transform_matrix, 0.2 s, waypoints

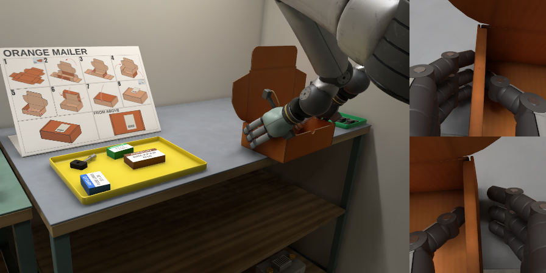R 663 -173 36, 63 15 -76, 23 -97 -1, 22, tips 0 -20 144, 23 19 147, 0 20 146, -23 19 146. L 611 64 40, 74 19 -64, 24 -97 0, 3, tips 0 11 144, 23 -10 146, 0 -11 146, -23 -11 146. Base. Camera -157 633 367, 83 -44 -33, -45 -89 5
right matrix: 0.746 0.227 0.626 0.663 0.168 -0.974 0.152 -0.173 0.645 -0.008 -0.765 0.036; gripper: 0.022; thumb: 0.000 -0.020 0.144; index: 0.023 0.019 0.147; middle: 0.000 0.020 0.146; ring: -0.023 0.019 0.146
left matrix: 0.626 0.244 0.741 0.611 0.156 -0.970 0.188 0.064 0.764 -0.002 -0.645 0.040; gripper: 0.003; thumb: 0.000 0.011 0.144; index: 0.023 -0.010 0.146; middle: 0.000 -0.011 0.146; ring: -0.023 -0.011 0.146
base: 0.000 0.000 0.000

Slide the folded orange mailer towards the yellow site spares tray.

right matrix: 0.749 0.235 0.620 0.664 0.176 -0.972 0.155 -0.174 0.639 -0.007 -0.769 0.035; gripper: 0.010; thumb: 0.000 -0.014 0.144; index: 0.023 0.011 0.147; middle: 0.000 0.012 0.146; ring: -0.023 0.011 0.147
left matrix: 0.607 0.247 0.756 0.612 0.153 -0.969 0.194 0.065 0.780 -0.002 -0.626 0.034; gripper: 0.000; thumb: 0.000 -0.012 0.131; index: 0.023 0.003 0.140; middle: 0.000 0.004 0.140; ring: -0.023 0.003 0.140
